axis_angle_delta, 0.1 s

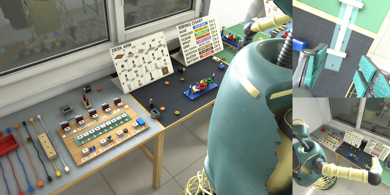R 730 -506 121, 0 0 -100, -93 -36 0, 60. Base. Camera -362 566 1017, 71 -25 -66, -33 -94 0

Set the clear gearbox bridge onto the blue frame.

position: 0.4 -1.7 -2.4; rotation: -0.67 -0.39 0.63 0.8
base: 0.0 0.0 0.0
